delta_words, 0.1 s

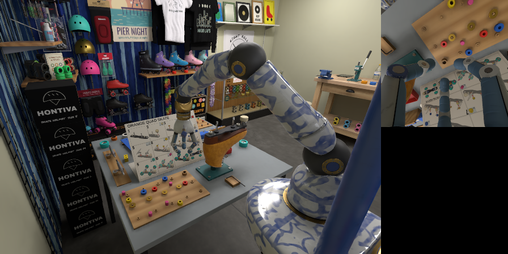R -27 453 784, 1 100 -1, -89 1 46, 36, tips 0 -26 147, 23 13 146, -22 13 147. Base. Camera 1424, 0 40 92, 100 0 0

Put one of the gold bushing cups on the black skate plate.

R left 18 down 61 near 13 ccw 13 close 1t500500500i500500501m499499500
